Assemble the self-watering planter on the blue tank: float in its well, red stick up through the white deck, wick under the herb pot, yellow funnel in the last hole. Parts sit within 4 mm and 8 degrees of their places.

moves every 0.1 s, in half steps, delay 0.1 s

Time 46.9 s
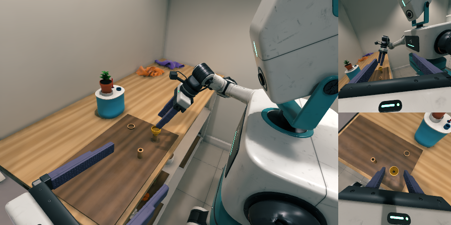C535 R503622402450587503506500600067e580597451 L493574306558507581581505441128e502623228

hold
hold
R498510501
R494522500501500502491
R489536499
R487544499501500502489
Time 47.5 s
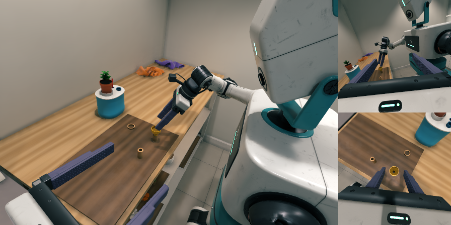C535 R501625402449586503506500600067e581600451 L493574306558507581581505441128e502623228

R488540501
R490532501
R494524500
R494518500
hold
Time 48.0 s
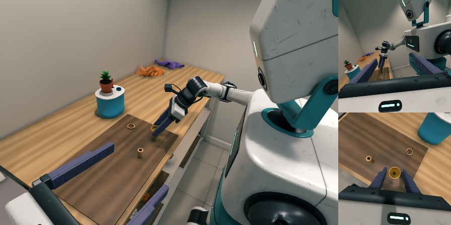C535 R499634402449586503506500600056e583604450 L493574306558507581581505441128e502623228

R500504500
hold
R500500500500500500472
hold
hold
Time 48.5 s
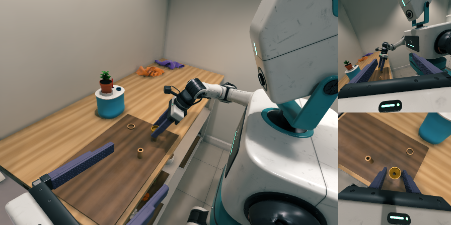C535 R499635402449586503506500600056e583604450 L493574306558507581581505441128e502623228

hold
hold
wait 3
R500486500
R500470500
R500452500
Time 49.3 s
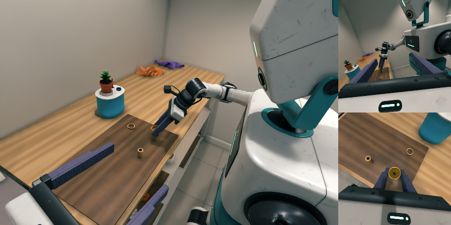C535 R498633402449586503506500600041e582603450 L493574306558507581581505441128e502623228

R499440502
R488442511
R474448526
R456454547500496500500
R442456561500494500500
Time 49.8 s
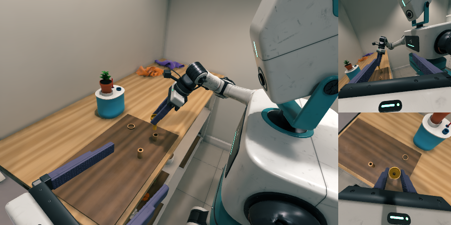C535 R494618407449586503505500600041e576596451 L493574306558507581581505441128e502623228

R435462567500490500500
R433466569501488502500
R434470571501488502500
R433472569501488502500
R432474572503488503500
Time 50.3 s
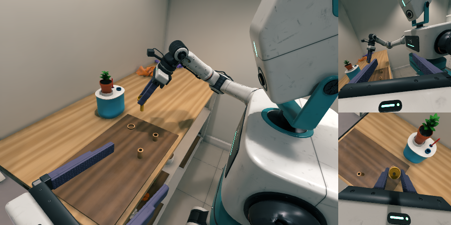C535 R476609425450587496494501600041e568590449 L493574306558507581581505441128e502623228

R432476572503488503500
R432476572502488501500
R432478572502488501500
R435482567502490501500
R438486564502492501500
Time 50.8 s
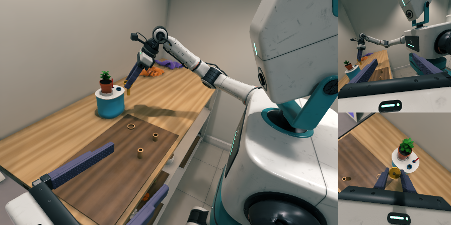C535 R458602445451586490481501598041e554580443 L493574306558507581581505441128e502623228

R446490555
R458498546
R473506532
R486514516502500501500
R496514507
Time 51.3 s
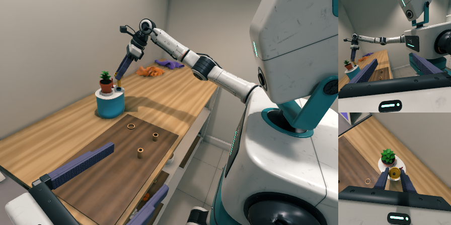C535 R447601456451586488478501598041e543570434 L493574306558507581581505441128e502623228

hold
hold
hold
hold
R498504501
R498506501
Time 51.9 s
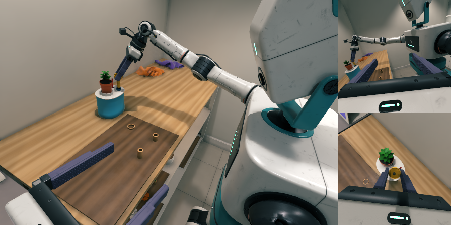C535 R446602457450586489478500598041e544570434 L493574306558507581581505441128e502623228

R498508499
R500506500
R500506500
R500508500
R500508500
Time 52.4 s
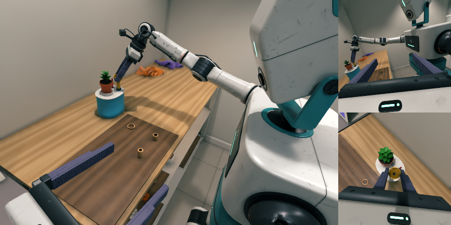C535 R446604457450586489478500598041e544571434 L493574306558507581581505441128e502623228

R500508500
R500504500
hold
hold
R500510500
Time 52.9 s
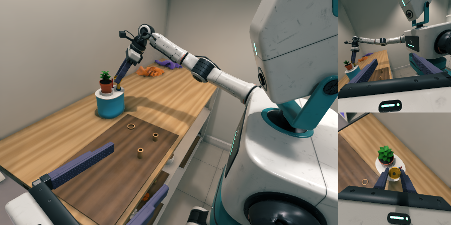C535 R446606457450586489478500598041e544572435 L493574306558507581581505441128e502623228

R502522499
R501530502
R501530502
R500524500
R500518500500500500510
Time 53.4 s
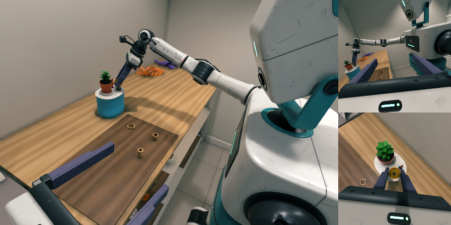C535 R446612457450586489478500598041e545577436 L493574306558507581581505441128e502623228

R500510500500500500506
R500504500
hold
hold
hold
R504486501
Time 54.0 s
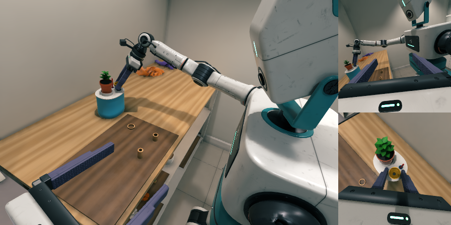C535 R446614457450586489478500598047e546578436 L493574306558507581581505441128e502623228

R511468501
R523446500
R536432497
R559432489
R578440482500500500529e556512541 Le500502500
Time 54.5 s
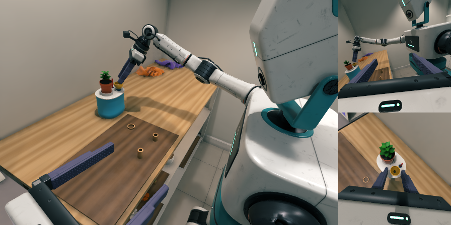C535 R453601456450586489478500598047e552575442 L493574306558507581581505441128e502623228

R588450479e560518538
R589456477498500499540
R581462479498498499540
R568470482499498498540
R548480485499500498540
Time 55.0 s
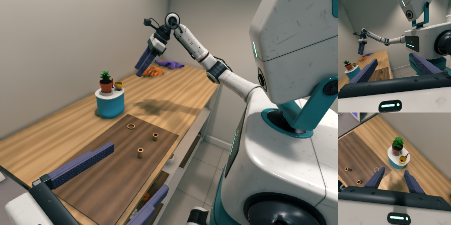C535 R476588451449586490479499598087e568578451 L493574306558507581581505441128e501623228

R530488490498500499540
R514494496498498499540
hold
hold
R499500498
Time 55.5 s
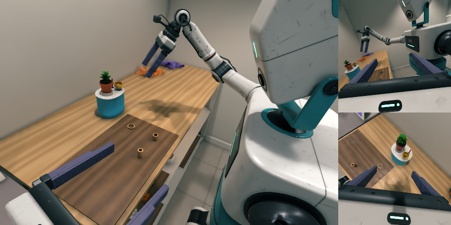C535 R481586450450586489478500598128e570578452 L493574306558507581581505441128e501623228

hold
hold
hold
hold
hold
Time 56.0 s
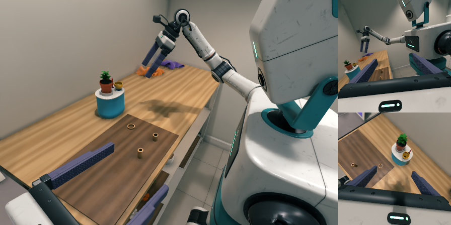C535 R481586449450586489478500598128e570578452 L493574306558507581581505441128e501623228

hold
hold
hold
hold
hold
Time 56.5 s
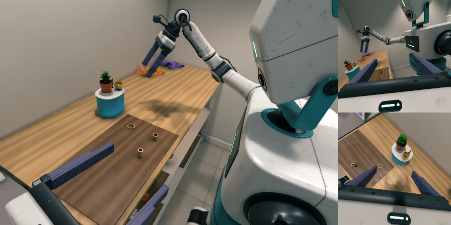C535 R481586449450586489478500598128e570578452 L493574306558507581581505441128e501623228

done
